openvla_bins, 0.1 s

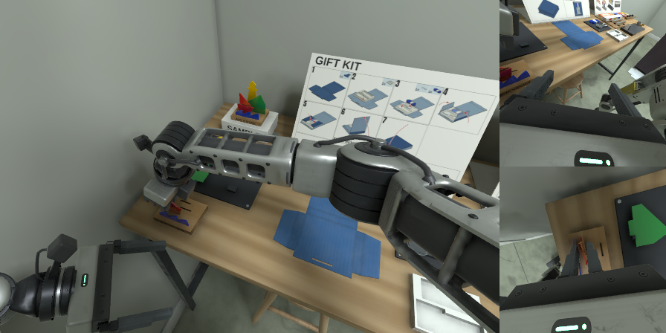R -186 80 561, -32 55 77, 39 -67 64, 16. L -149 185 410, 87 7 49, 31 69 -65, 104. Base. Head 0 46. Camera 517, 0 -69 -72

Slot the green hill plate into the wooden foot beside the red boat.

132 120 121 126 128 131 69 128 117 133 122 119 125 240 128 128 128 128 128
